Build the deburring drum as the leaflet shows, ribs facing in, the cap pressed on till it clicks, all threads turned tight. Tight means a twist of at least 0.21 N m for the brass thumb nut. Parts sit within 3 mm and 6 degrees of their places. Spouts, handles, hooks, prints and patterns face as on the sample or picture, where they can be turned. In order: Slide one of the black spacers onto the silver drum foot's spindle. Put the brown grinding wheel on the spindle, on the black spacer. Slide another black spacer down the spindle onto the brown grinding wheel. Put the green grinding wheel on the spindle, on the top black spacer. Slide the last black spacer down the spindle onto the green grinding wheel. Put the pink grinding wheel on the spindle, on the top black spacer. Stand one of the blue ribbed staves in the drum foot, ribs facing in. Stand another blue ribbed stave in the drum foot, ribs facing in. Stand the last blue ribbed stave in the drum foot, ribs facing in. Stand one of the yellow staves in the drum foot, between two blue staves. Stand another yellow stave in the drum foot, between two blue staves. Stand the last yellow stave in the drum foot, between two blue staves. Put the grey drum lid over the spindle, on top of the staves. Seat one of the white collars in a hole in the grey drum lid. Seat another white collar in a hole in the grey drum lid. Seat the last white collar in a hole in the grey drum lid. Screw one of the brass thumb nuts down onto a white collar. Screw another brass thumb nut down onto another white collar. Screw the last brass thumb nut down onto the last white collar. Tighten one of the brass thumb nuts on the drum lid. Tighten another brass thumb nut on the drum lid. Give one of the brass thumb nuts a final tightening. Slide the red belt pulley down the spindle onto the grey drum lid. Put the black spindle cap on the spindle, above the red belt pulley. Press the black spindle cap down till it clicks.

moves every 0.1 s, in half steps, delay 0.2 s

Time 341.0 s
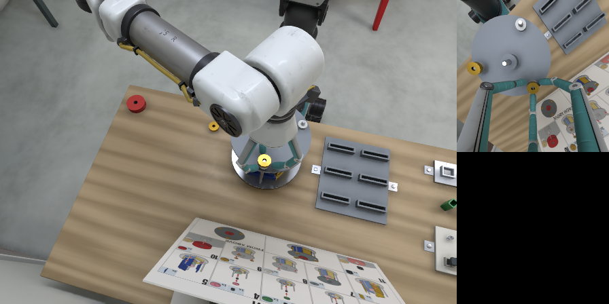C565 R516647312500600500518500402032t500477700i520511700m481512699e448581368

hold
hold
hold
hold
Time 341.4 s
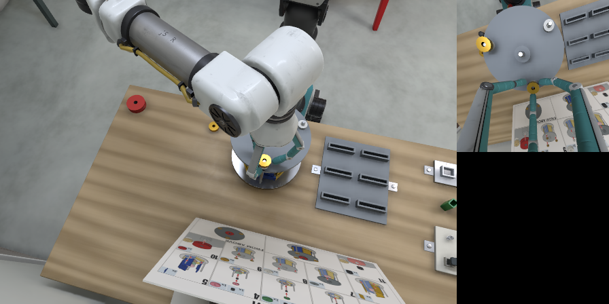C565 R516647312500600500549500413032t500477700i520511700m481512699e448582368

R504498501500502500500t500506500i495498500m504497500
R504498501500506500500
R504498501500514500500t500506500i495497500m504497500
R502498501500526500500t500501499i499499499m504498500
R502498501500562500500t500505498i495497498m504498498
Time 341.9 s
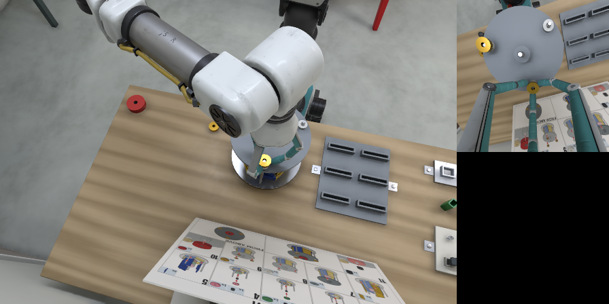C565 R516647312500600500548500412025t500481700i516509700m484509700e448582368

R502498501500600500500t500509496i489495496m509494496
R502498501499630502500t500513496i483493495m513491495
R502498501499642502500m512490495
R502498501500648500500i484494495e499490502
